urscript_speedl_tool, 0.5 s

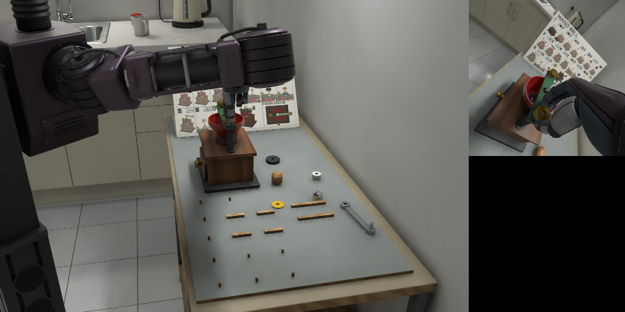R -11 446 1066, 0 100 -1, -7 1 100, 19, tips 12 23 104, 21 55 105, 5 55 105, -8 33 51, -18 33 46. Base. Camera 656, 0 46 89, 100 0 0

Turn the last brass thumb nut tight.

speedl(in_tool([-0.001, 0.000, 0.000, 0.00, 0.00, 1.82]), a=5)
rq_move(241)
set_thumb([0.000, 0.000, 0.000])
set_index([0.000, 0.000, 0.000])
set_middle([0.000, 0.000, 0.000])
set_ring([0.000, 0.000, -0.003])
set_little([-0.001, 0.000, -0.003])
set_base([0.000, 0.000, 0.000])
